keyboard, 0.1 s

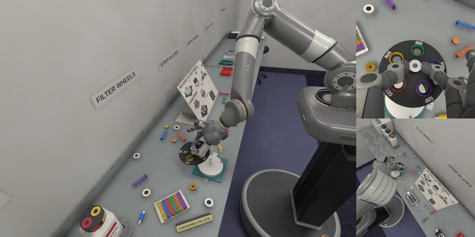R 20 617 549, -60 79 10, 8 -6 99, 15, tips 0 -22 175, 30 99 175, 0 17 177, -30 99 175. Camera 744, -6 62 78, 100 9 0

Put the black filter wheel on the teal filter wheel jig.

> d6 s2 e4 j1 x15
